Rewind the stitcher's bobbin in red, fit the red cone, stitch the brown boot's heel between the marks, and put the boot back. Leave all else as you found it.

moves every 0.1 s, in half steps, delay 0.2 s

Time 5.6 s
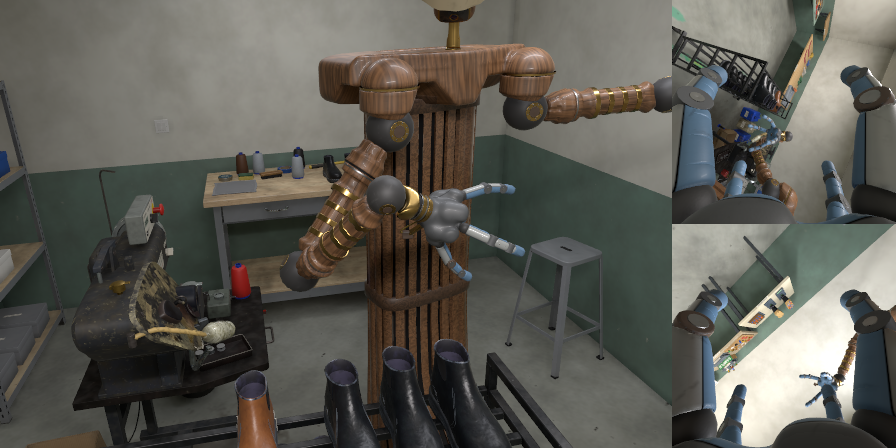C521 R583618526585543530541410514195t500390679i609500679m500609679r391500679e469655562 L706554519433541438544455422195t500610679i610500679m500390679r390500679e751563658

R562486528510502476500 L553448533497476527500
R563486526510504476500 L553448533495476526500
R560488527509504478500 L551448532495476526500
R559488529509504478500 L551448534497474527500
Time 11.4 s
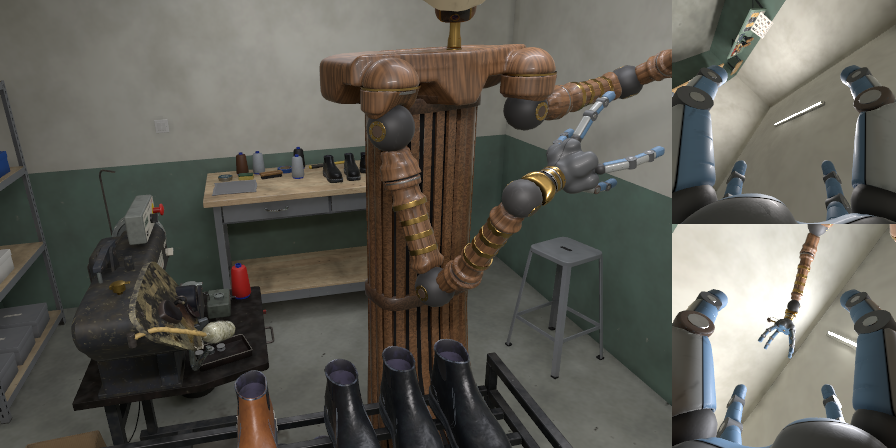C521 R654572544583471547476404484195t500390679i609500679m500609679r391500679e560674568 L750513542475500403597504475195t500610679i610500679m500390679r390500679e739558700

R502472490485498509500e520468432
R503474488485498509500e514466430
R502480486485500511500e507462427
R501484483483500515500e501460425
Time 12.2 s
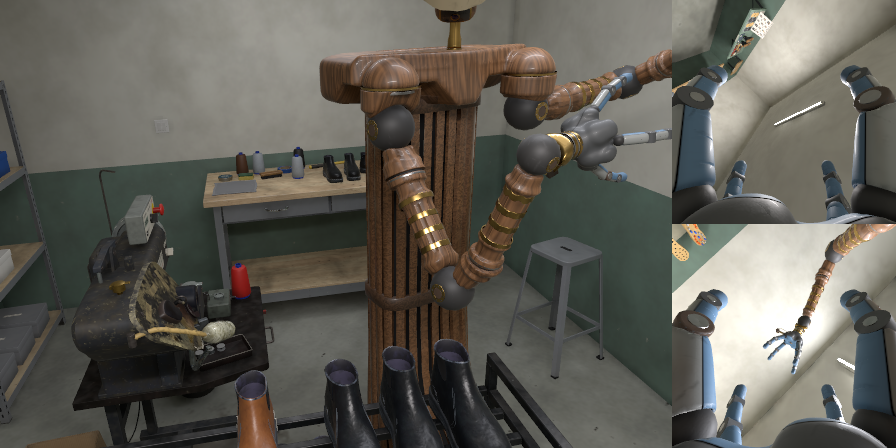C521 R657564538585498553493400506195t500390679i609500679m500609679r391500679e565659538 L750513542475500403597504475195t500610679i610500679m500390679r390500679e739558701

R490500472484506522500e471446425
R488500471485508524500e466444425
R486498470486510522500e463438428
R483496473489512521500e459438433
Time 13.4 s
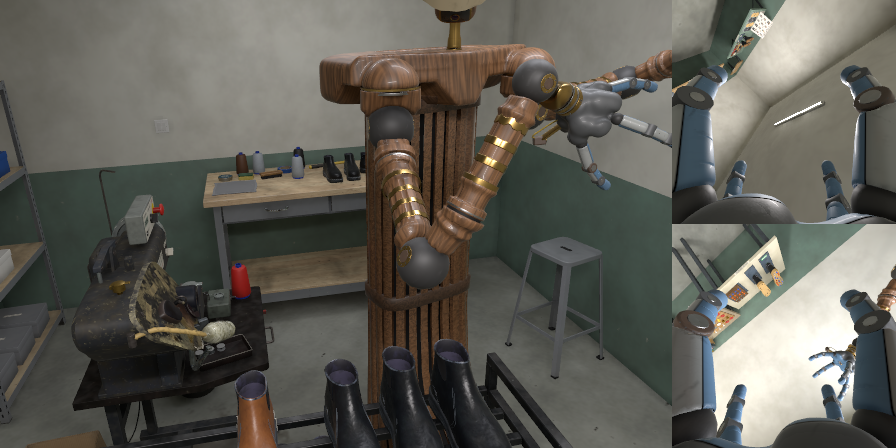C521 R651564522583547529543412520195t500390679i609500679m500609679r391500679e539621496 L750513542475500403597504475195t500610679i610500679m500390679r390500679e739558701

R480504491499516517500e453434474
R479506487500518515500e453434478
R478508486500520515500e451436482
R476510485500520515500e454436485
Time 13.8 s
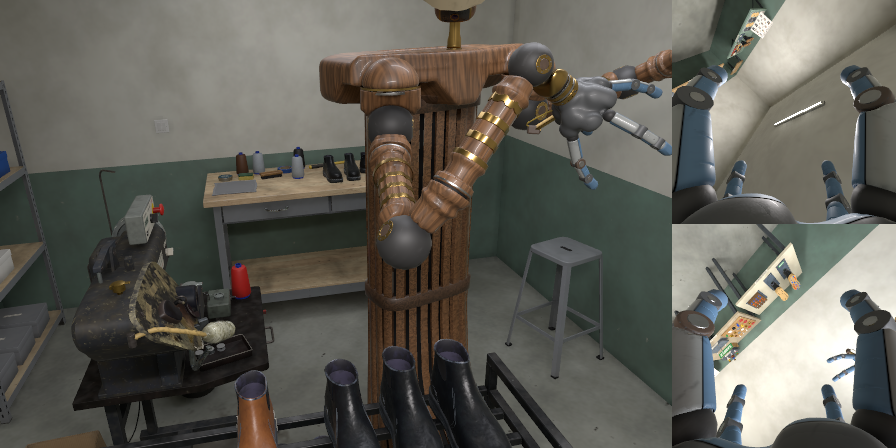C521 R647565519579558519556419514195t500390679i609500679m500609679r391500679e528606490 L750513542475500403597504475195t500610679i610500679m500390679r390500679e739558701

R476514484502518516500e453436489
R475516483502518516500e454442491
R474516480501520513500e460442496
R474518480501520513500e460444498
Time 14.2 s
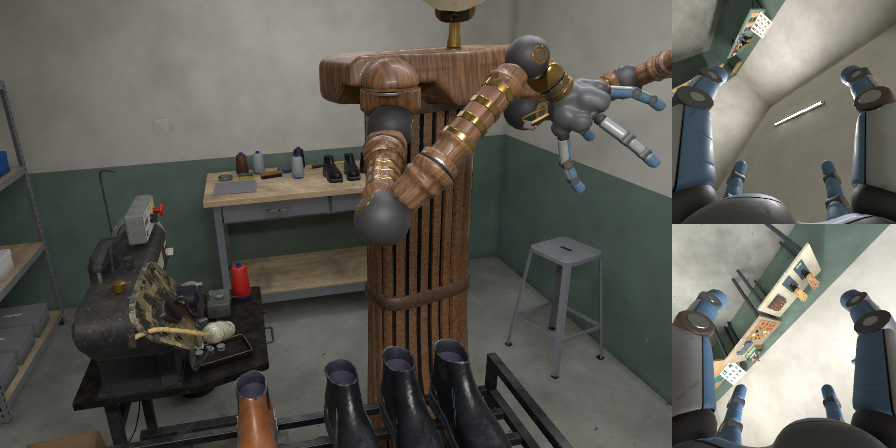C521 R643568515574567508567426503195t500390679i609500679m500609679r391500679e517592486 L750513542475500403597504475195t500610679i610500679m500390679r390500679e739558701

R471520481501520513500e461444501
R469520481501520513500e462442503
R470520479501520513500e464446504
R470520479502518512500e469452507
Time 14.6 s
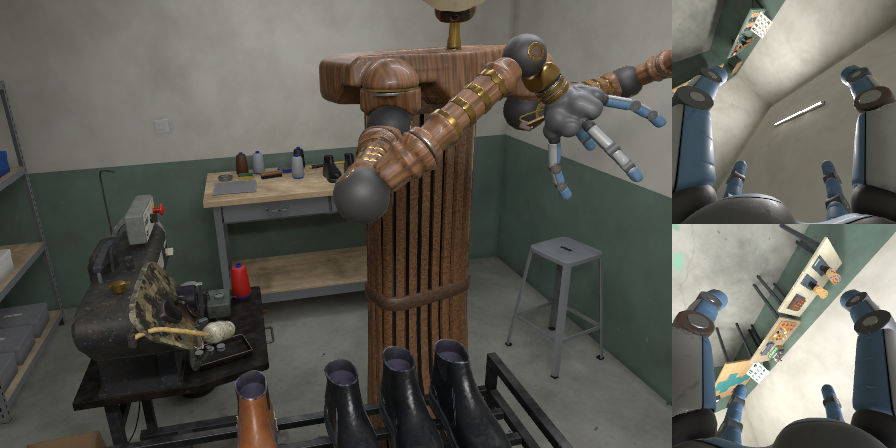C521 R637573510567574498574433492195t500390679i609500679m500609679r391500679e508579486 L750513542475500403597504475195t500610679i610500679m500390679r390500679e739558701

R469520481502518512500e471454507
R469518481502518512500e468452508
R469518481501518509500e474454511
R469518481501518509500e474458511
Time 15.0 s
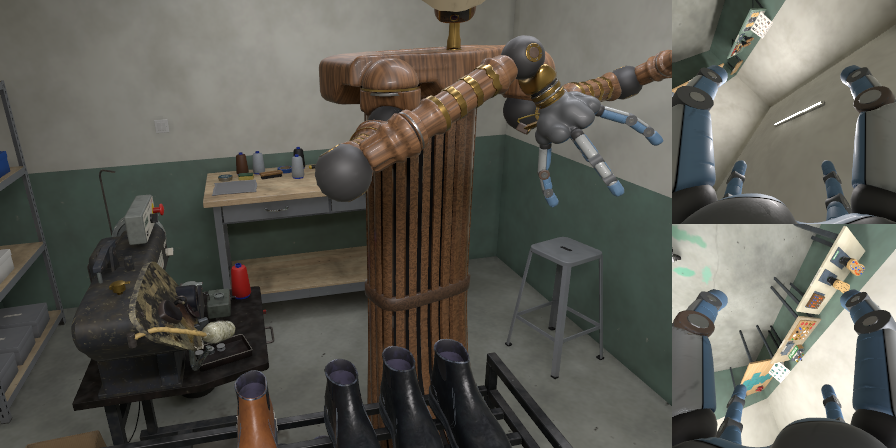C521 R631578505559580490578440480195t500390679i609500679m500609679r391500679e500568488 L750513542475500403597504475195t500610679i610500679m500390679r390500679e739558701

R469516481501516509500e478462510
R470516483501514509500e481468509
R472514484501514507500e483468510
R473514487501514507500e483468510
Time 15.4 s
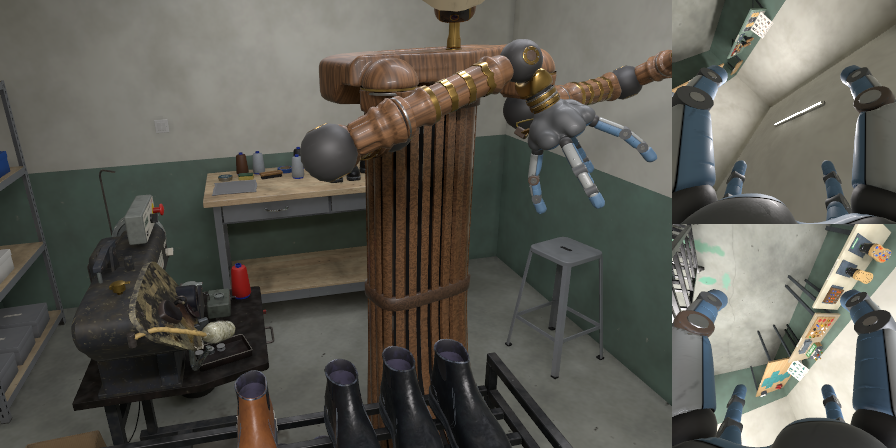C521 R625582501552584483578446469195t500390679i609500679m500609679r391500679e493559490 L750513543475500403597504475195t500610679i610500679m500390679r390500679e739558701

R473512487500512506500e483472510
R475510487500512506500e488476508
R478508491500510504500e491480507
R480508491500508504500e489484506
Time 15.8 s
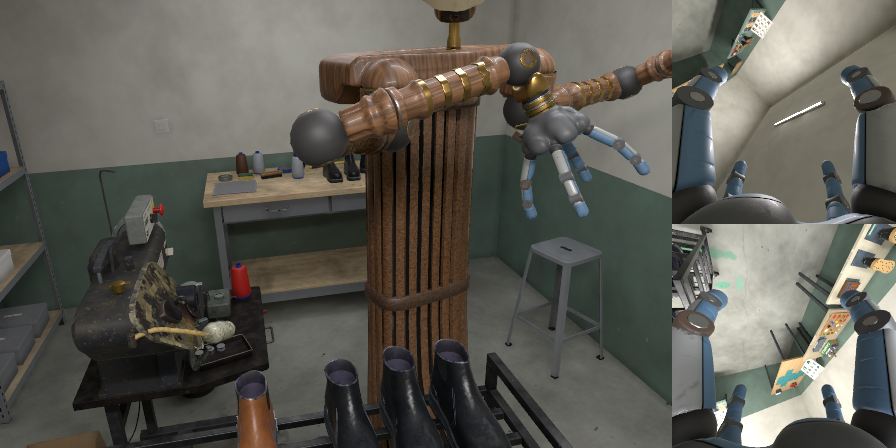C521 R620586497546586479577450461195t500390679i609500679m500609679r391500679e489552493 L750513542475500403597504475195t500610679i610500679m500390679r390500679e739558701

R482508492501508503500e493488506
R485506494501506503500e496488505
R486502496499504502500
R490500498499504502500
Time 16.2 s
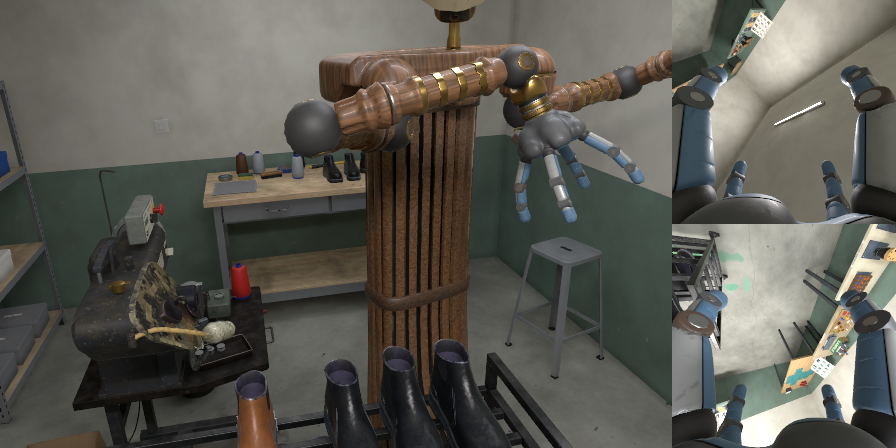C521 R616588495542588477576452456195t500390679i609500679m500609679r391500679e486548495 L750513542475500403597504475195t500610679i610500679m500390679r390500679e739558701

R492500499
hold
hold
Rt500503500i497500500m500497500r502500500
Rt500501500i490500503m500490503r510500503
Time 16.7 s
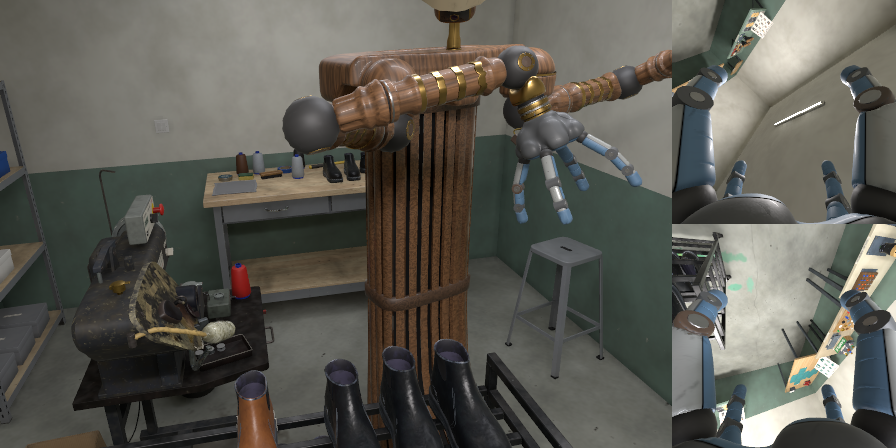C521 R615588494540588476576453454195t500390679i609500679m500609679r391500679e485547496 L750513542475500403597504475195t500610679i610500679m500390679r390500679e739558701

Rt500502500i482500505m500482505r518500505
Rt500503500i482500505m500482505r518500505
Rt500503500i482500504m500482504r518500504
Rt500504500i482500502m500482502r518500502
Rt500505501i482500502m500482502r518500502
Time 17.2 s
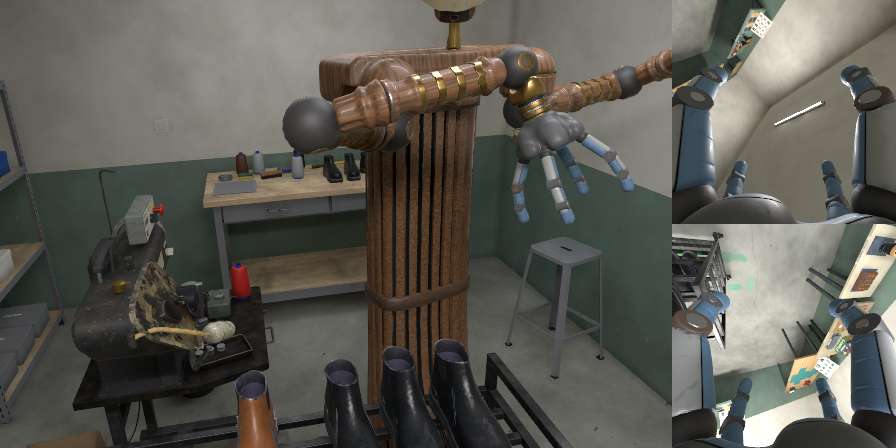C521 R615588494540588476576453454178t500394679i592500684m500592684r408500684e485547496 L750513542475500403597504475195t500610679i610500679m500390679r390500679e739558701

Rt500506501i485500501m500482501r515500501
Rt500507501i489500500m500482500r512500500
Rt500508500i493500499m500482499
Rt500510499i495500498m500482498r505500498
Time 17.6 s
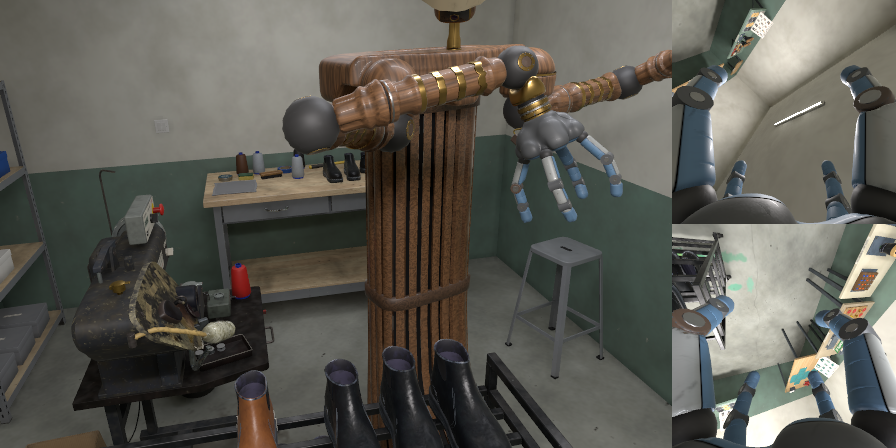C521 R615588494540588476576453454150t500401680i572500686m500570686r428500686e485547496 L750513542475500403597504475195t500610679i610500679m500390679r390500679e739558701

Rt500511498i495500498m500482497r505500498
Rt500507499i495500498m500482496r505500498
Ri494500498m500483496r506500498 B500500497
Rt500501500i494500498m500483495r506500498 B499498492
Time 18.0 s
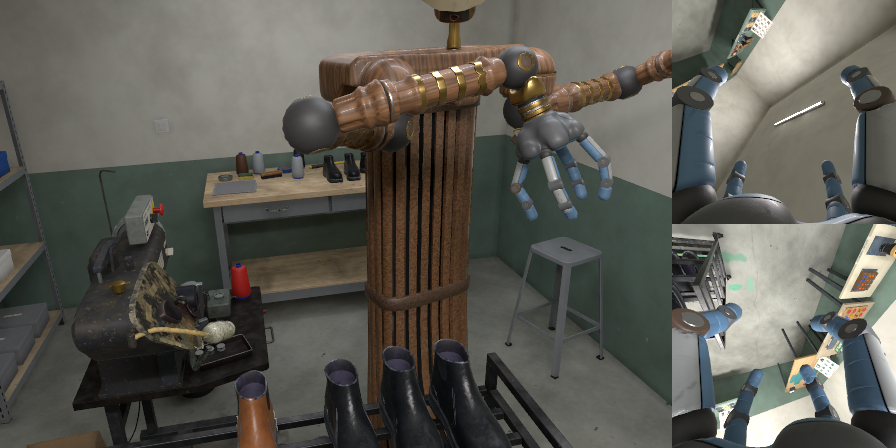C521 R615588494540588476576453454115t500413679i564500684m500548684r436500684e485547496 L750513542475500403597504475195t500610679i610500679m500390679r390500679e739558701

Ri494500498m500483494r506500498 B498496486
Ri494500497m500484493r505500497 B497495481
Ri495500497m500484492r505500497 B497494475
Ri496500498m500485492r504500498 B496493469
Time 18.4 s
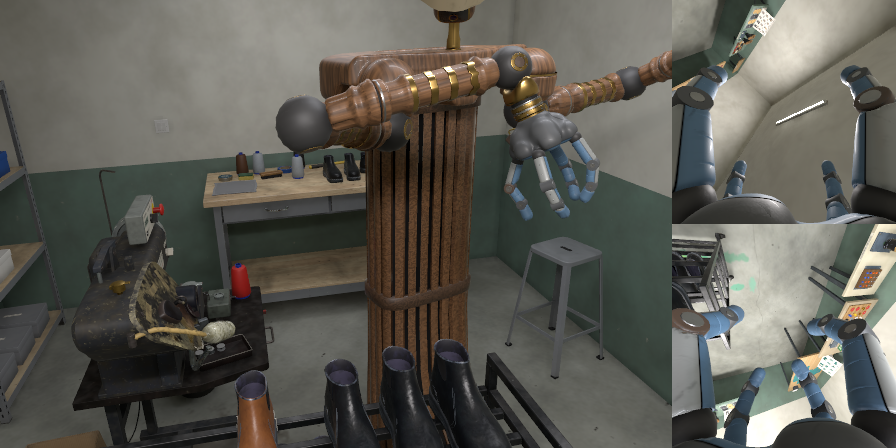C521 R610588493539588474574453452092t500415679i557500681m500528677r443500682e481547498 L746513537472500404596505472195t500610679i610500679m500390679r390500679e739558697

Rm500485491r502500499 B496491464
Rm500486490 B495490459
Rm500487490 B494489454
Rm500487489 B493488449
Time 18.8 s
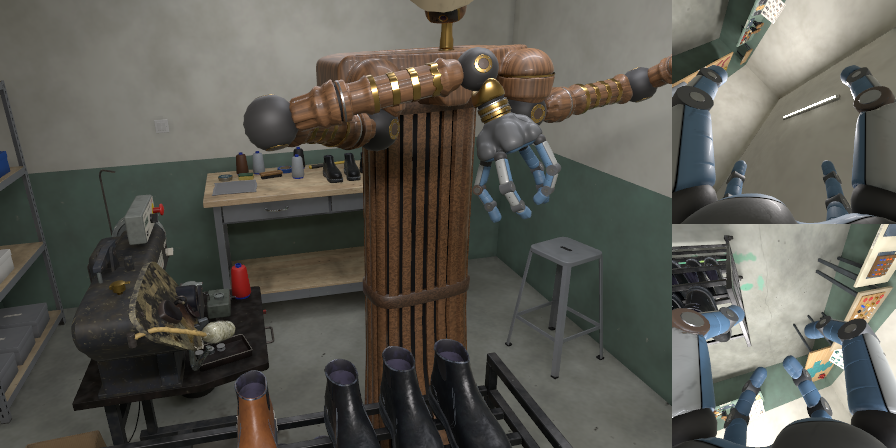C521 R590588491537588471569453445074t500415679i552500679m500509667r447500679e465547507 L731513521462500407593504462195t500610679i610500679m500390679r390500679e740558682

Rm500488489 B493487444
Rm500489488 B492486440
Rm500489488 B492485436
Rm500490487 B491484432
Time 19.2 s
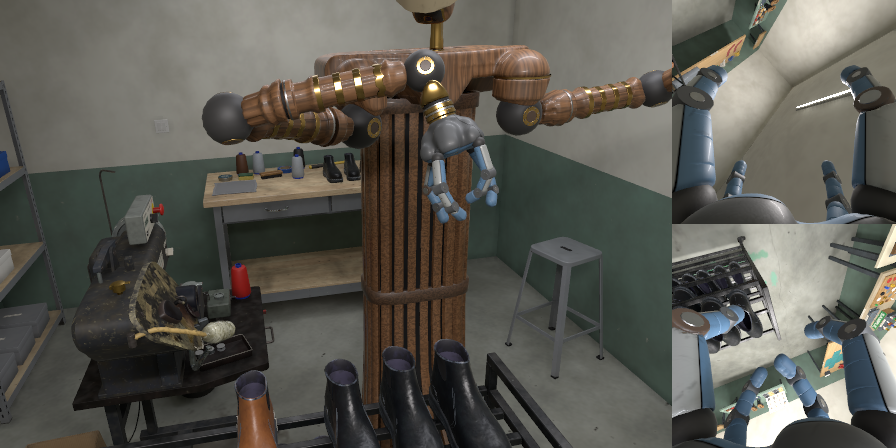C521 R560588491531588465559453435059t500415679i552500679m500494654r448500679e440547526 L704513498448500415585504448195t500610679i610500679m500390679r390500679e739558657

Rm500491487 B491483429
Rm500491487 B490482426
Rm500492486 B490482423
Rm500493486 B489481420
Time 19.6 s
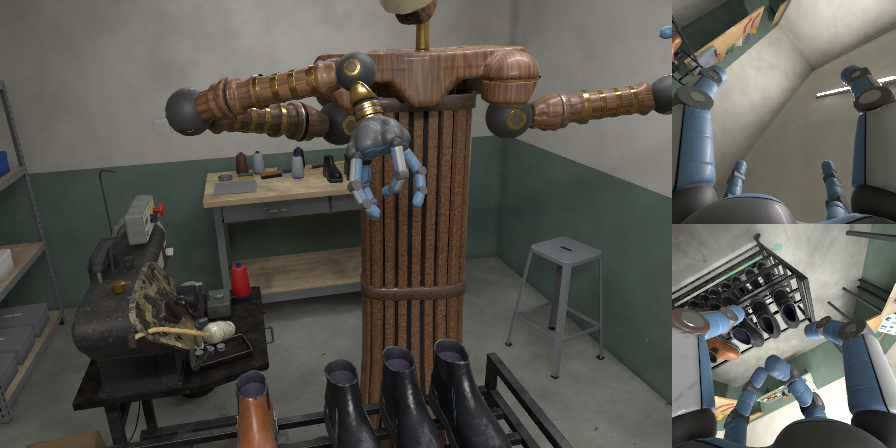C521 R521588498523588459544453424047t500415679i552500679m500482639r448500679e412547557 L663513475431500427573504431195t500610679i610500679m500390679r390500679e731558624

Rm500495488 B489481419
Rm500497490 B489481418
Rm500499492 B489480416
Rm500500494 B489480415
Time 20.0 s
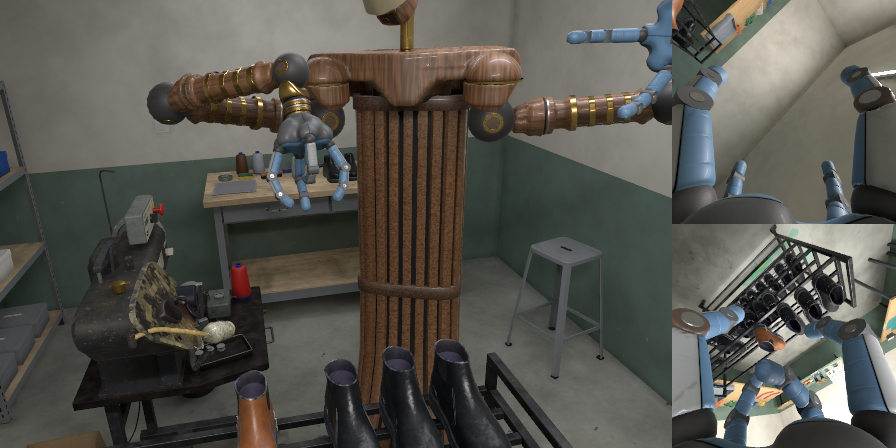C521 R479588517513588455525453415039t500415679i552500679m500474623r448500679e387547600 L611513461416500446554504416195t500610679i610500679m500390679r390500679e713558589

Rm500501494 B488480415
B488480414
B488480414
B489480416
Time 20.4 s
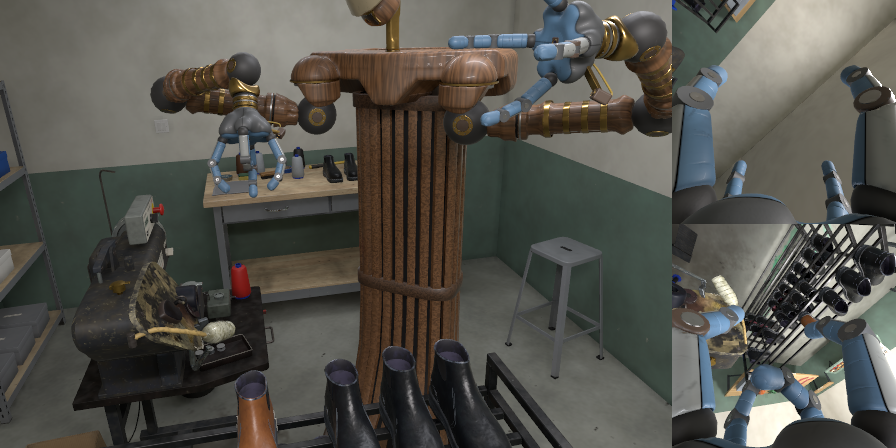C521 R440588547501588453502453412039t500415679i552500679m500474615r448500679e373547650 L554513458405500470530505405195t500610679i610500679m500390679r390500679e686558556

B489481417
B489481419
B489481420
B490482423
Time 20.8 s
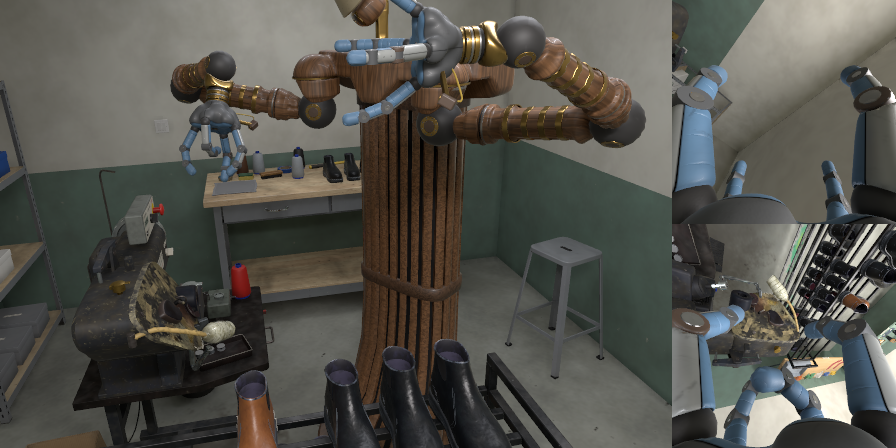C521 R411588586489588454479453414039t500415679i552500679m500474613r448500679e372547703 L498513472400500495505504400195t500610679i610500679m500390679r390500679e651558533

B490483425
B491483428
B491483431
B492485436
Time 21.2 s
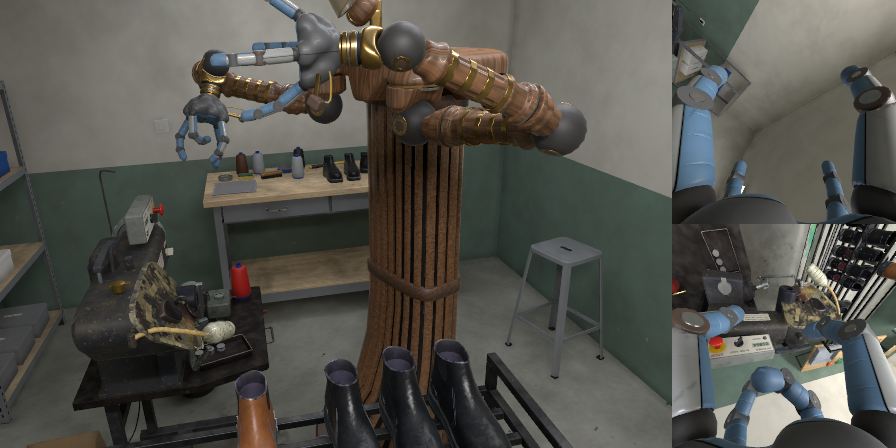C521 R394588626479588458460453421039t500415679i552500679m500474613r448500679e384547750 L452513495402500518482504402195t500610679i610500679m500390679r390500679e614558519

B492486440
B493487443
B493487447
B494489453
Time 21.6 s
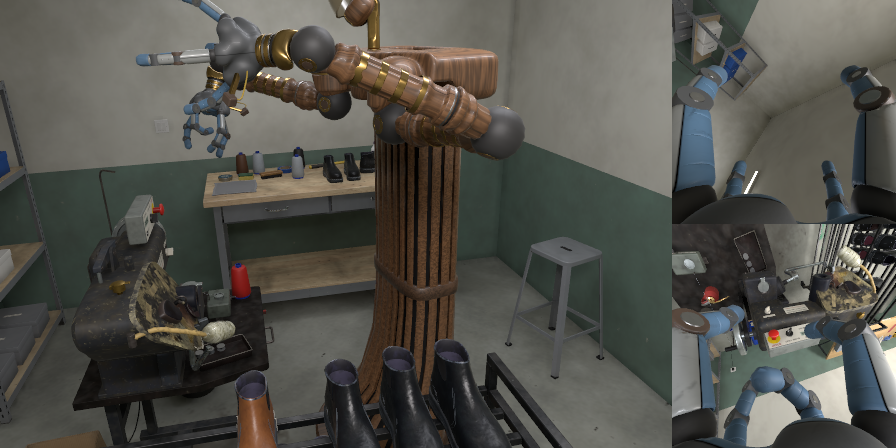C521 R387588662471588463446453430039t500415679i552500679m500474613r448500679e402547787 L419513522407500537463504407195t500610679i610500679m500390679r390500679e581558514

B494490458
B495491463
B496492468
B497494474
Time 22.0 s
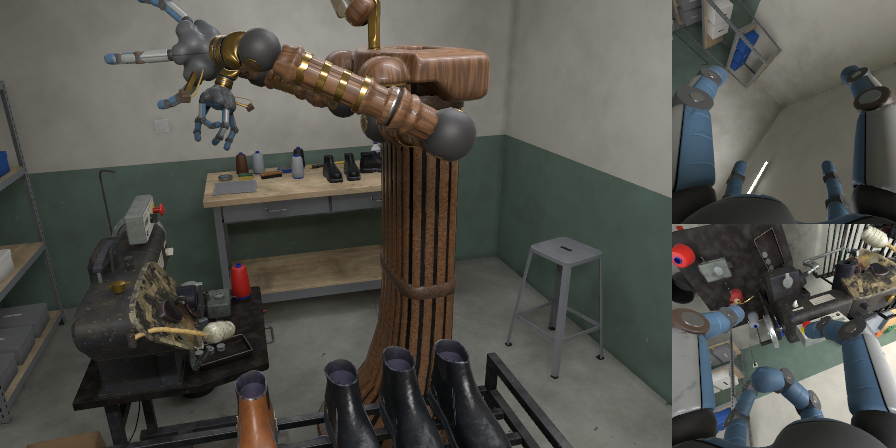C521 R387588689466588467437453439039t500415679i552500679m500474613r448500679e420547811 L399513546413500549451504413195t500610679i610500679m500390679r390500679e557558515

B498495479
B499496485
B499498491
hold
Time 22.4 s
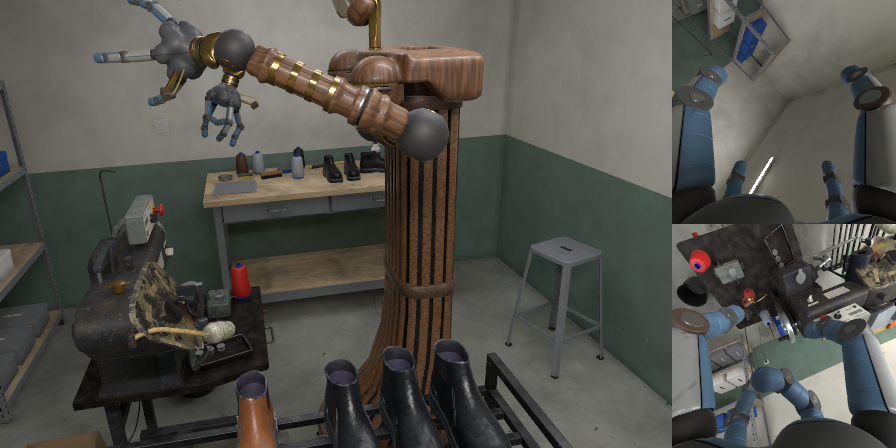C521 R388588703464588470432453444039t500415679i552500679m500474613r448500679e431547824 L389513560417500556444504417195t500610679i610500679m500390679r390500679e543558518

hold
hold
hold
hold
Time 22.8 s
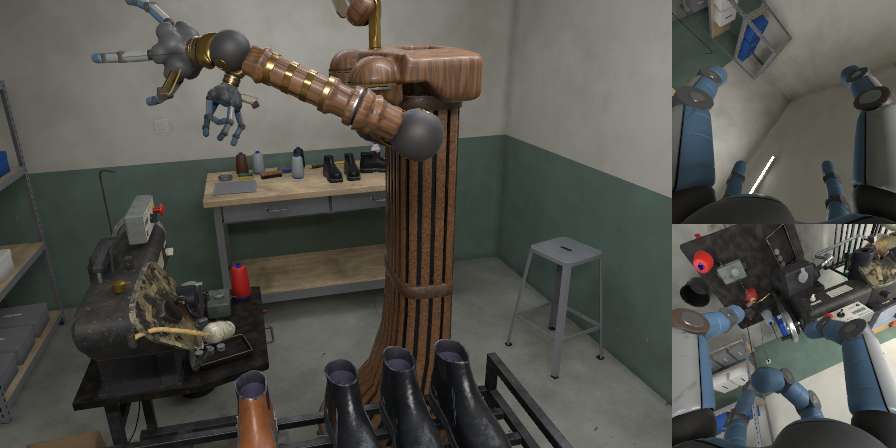C521 R388588705463588470432453444039t500415679i552500679m500474613r448500679e433547826 L388513561417500557444504418195t500610679i610500679m500390679r390500679e541558518

R502500505
hold
hold
hold
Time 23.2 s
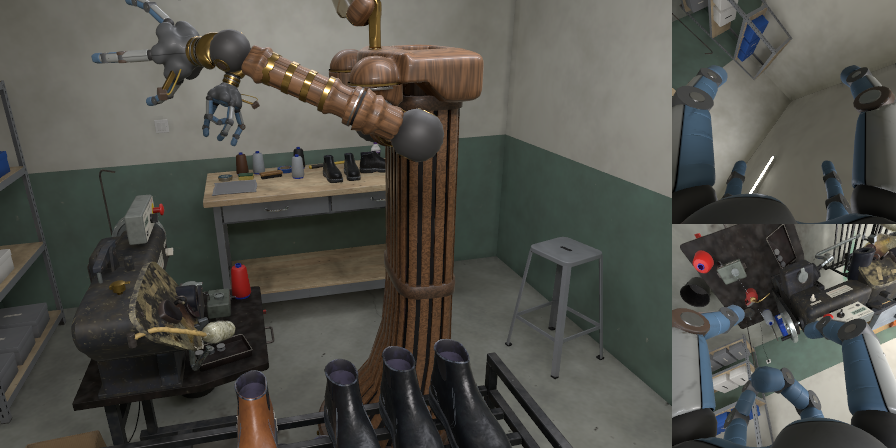C521 R388588705463588470432453444039t500415679i552500679m500474613r448500679e433547826 L388513561418500557444504418195t500610679i610500679m500390679r390500679e541558518

hold
R503500503 L503500503
R503508503e498510499 L502506505e494508500
R502518505e498520499 L502516505e494518500
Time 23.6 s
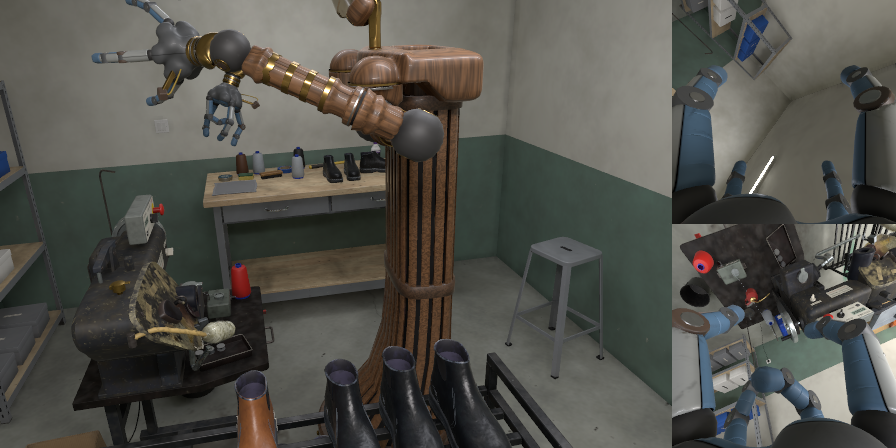C521 R388588704463588470432453444039t500415679i552500679m500474613r448500679e433547826 L388513561417500557444504418195t500610679i610500679m500390679r390500679e541558518

R502526505e497530497 L502524505e494528500
R501534503e497538497 L503532503e494536500
R502542501e497546497 L503540503e494542500
R503548503e496550498 L503548503e494548500
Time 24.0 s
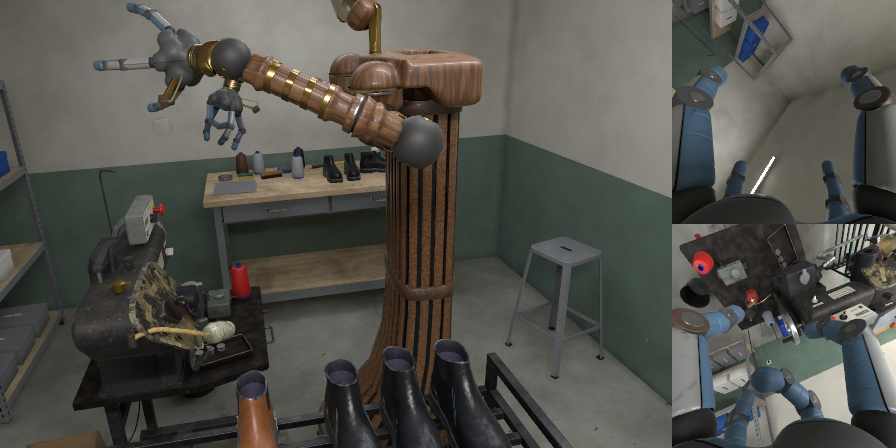C521 R388593705463588471432453444039t500415679i552500679m500474613r448500679e433550826 L388518561417500557444504418195t500610679i610500679m500390679r390500679e541562518

R503548503e498548499 L503548503e496548498
R503546503e498546499 L505546504e496546498
R503542503e496546498 L505542504e494542500
R503538503e496542498 L503536503e494538500
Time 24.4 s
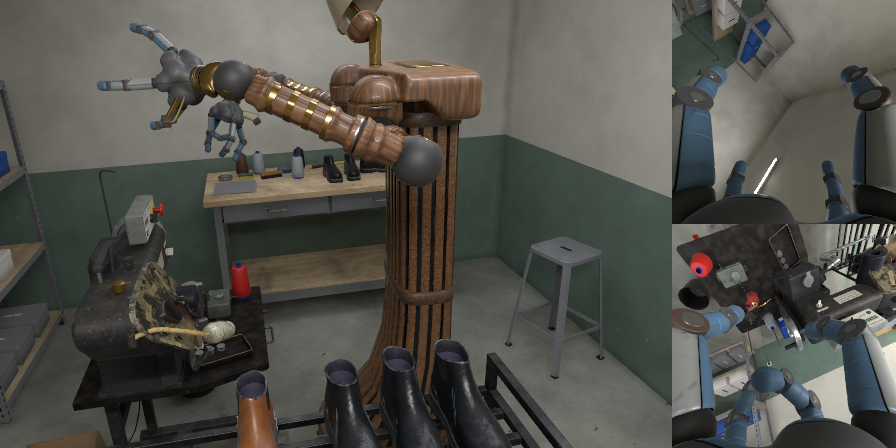C521 R388604705463588470432453444039t500415679i552500679m500474613r448500679e433560826 L388529561417500556444504418195t500610679i610500679m500390679r390500679e541572518

R503536503e499538497 L502532505e492536499
R503538503e499540497 L502536505e492540499
R503540503e497544497 L503540503e494542500
R503538503e497544497 L503538503e494540500
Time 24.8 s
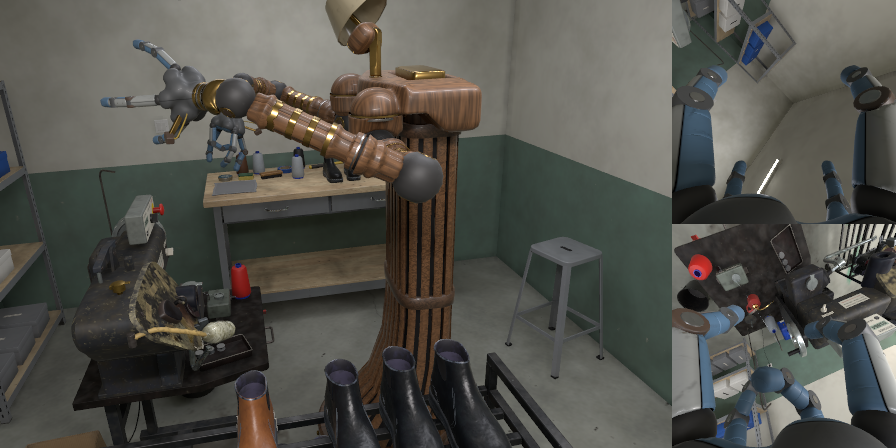C521 R388613705463588470432453444039t500415679i552500679m500474613r448500679e433569826 L388537561418500557444504418195t500610679i610500679m500390679r390500679e541581518

R503544503e496546498 L503542503e494544500
R503540503e498540499 L503538503e494540500
R501536503e499538497 L503534503e494536500
R501536503e497542497 L503536503e494538500
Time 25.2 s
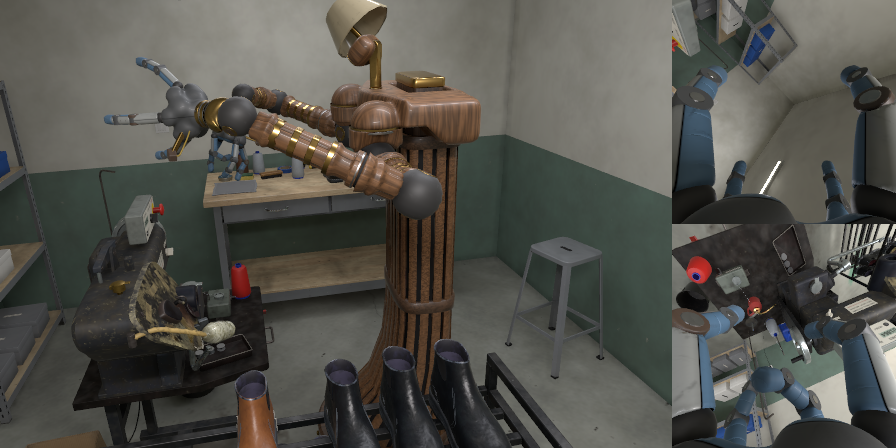C521 R389622705463588470432453444039t500415679i552500679m500474613r448500679e433579826 L388547561417500556444504418195t500610679i610500679m500390679r390500679e541590518

R503540503e497546497 L503540503e494542500
R503544503e498546499 L503544503e494544500
R503544503e498546499 L503542503e494544500
R503540503e497544497 L503538503e494542500
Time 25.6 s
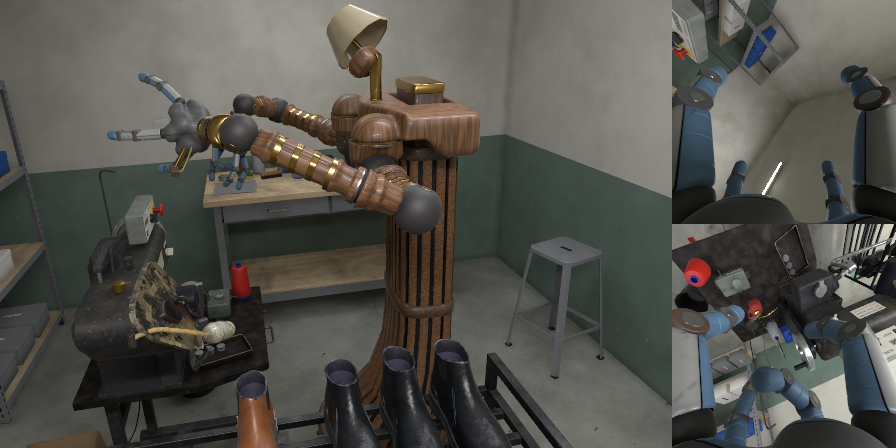C521 R388631705463588470432453444039t500415679i552500679m500474613r448500679e433588826 L388556561418500557444504418195t500610679i610500679m500390679r390500679e541599518

R503540503e497542497 L503538503e494540500
R501538503e497540497 L503536503e494538500
R501538503e497542497 L503538503e494540500
R503540503e499544497 L503538503e494542500
